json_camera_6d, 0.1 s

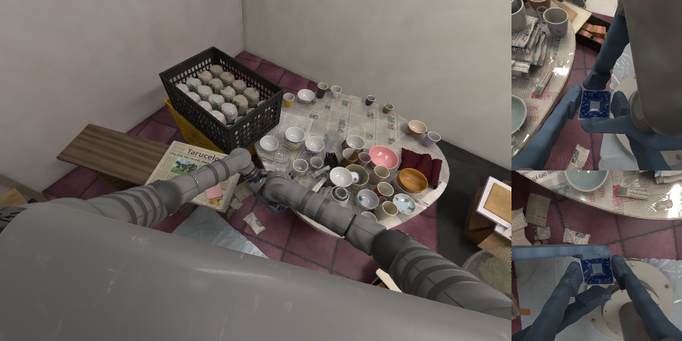R 92 143 883, 9 37 92, 88 41 -25, 41. L 90 141 882, 60 72 36, -59 70 -41, 41. Camera 991, 0 -51 -86
{"right": {"position": [0.092, 0.143, 0.883], "rotation": [0.470, -0.833, 0.290, 0.878, 0.410, -0.245], "gripper": 0.041}, "left": {"position": [0.090, 0.141, 0.882], "rotation": [0.543, -0.039, -0.839, -0.587, 0.697, -0.412], "gripper": 0.041}}

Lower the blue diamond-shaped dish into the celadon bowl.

{"right": {"position": [0.092, 0.143, 0.884], "rotation": [0.470, -0.834, 0.290, 0.879, 0.410, -0.245], "gripper": 0.053}, "left": {"position": [0.090, 0.141, 0.882], "rotation": [0.543, -0.039, -0.839, -0.587, 0.696, -0.413], "gripper": 0.032}}
